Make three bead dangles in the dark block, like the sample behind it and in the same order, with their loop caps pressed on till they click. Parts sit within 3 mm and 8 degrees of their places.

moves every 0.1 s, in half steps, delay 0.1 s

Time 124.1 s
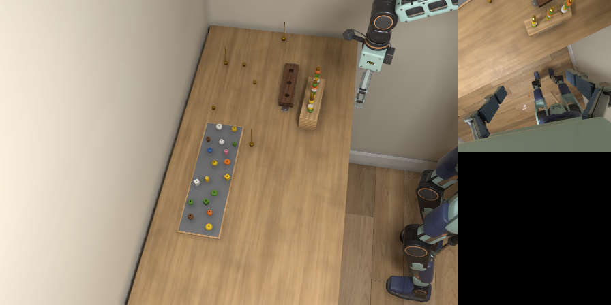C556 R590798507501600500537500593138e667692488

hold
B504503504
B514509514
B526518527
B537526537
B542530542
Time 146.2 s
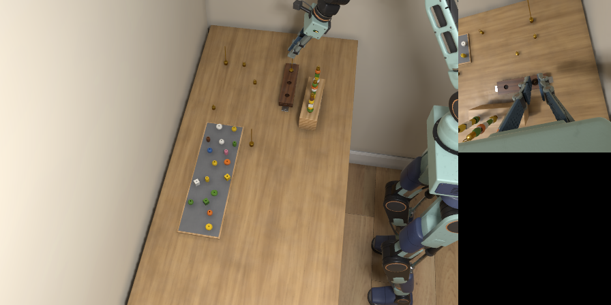C556 R546837585458591505511500599017e621718531

R500534500
R500550500
R500556500
R500554500
R500550500
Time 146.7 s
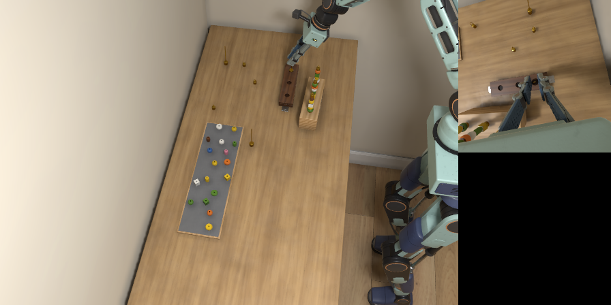C556 R546848585458591505511500599017e619723535

R500538500
R500526502
R500510500
R500504500
R500500500
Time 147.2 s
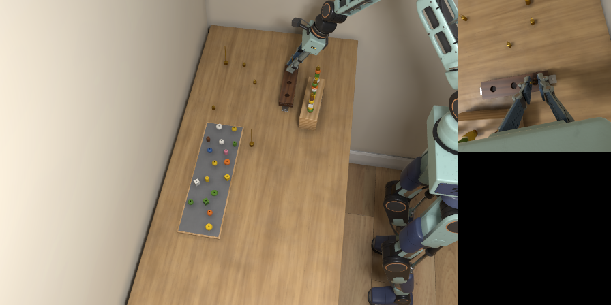C556 R546856585458591505511500599017e618728539

hold
hold
hold
R500500500500500500507
hold
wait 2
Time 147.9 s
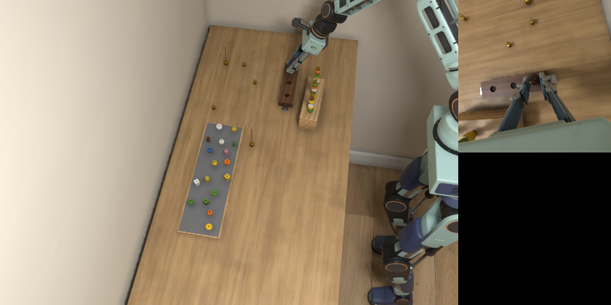C556 R546856585458591505511500599025e618728539

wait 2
R500476500
R500448498
R497422497
R492410492
R479422480500502500500
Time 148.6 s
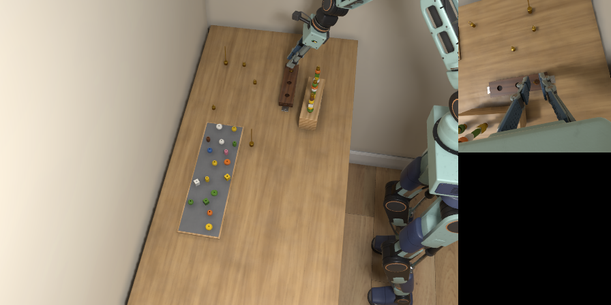C556 R546846585458591505512500599025e620722534

R460446464500502498500
R440480447499504496500
R422504434500506498500
R419520429500506498500
R419524431500506498506
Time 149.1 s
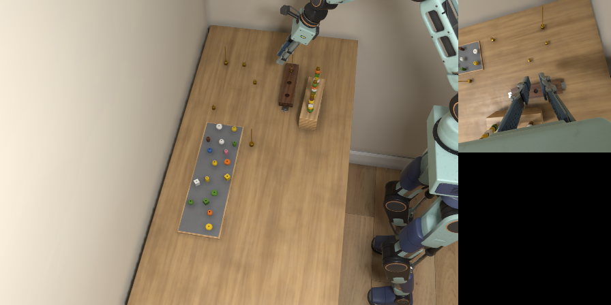C556 R534834574460591506515500599025e613716523

R419526429500506498500
R419524429499506496500
R421524429499506496500
R421526429500506498500
R421526431500506498500
